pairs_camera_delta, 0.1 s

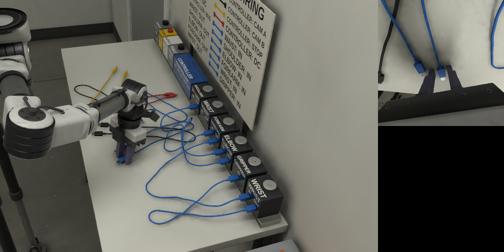R -197 95 1253, -19 84 51, 72 47 -51, 30. Base. Camera 1696, 6 -77 -64

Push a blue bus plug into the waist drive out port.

position x=+0 y=+2 z=+1 rotation rx=+0.0 ry=+0.4 rz=+0.3 grip=-30 | base forward=+0 left=+0 turn_left=+0.0
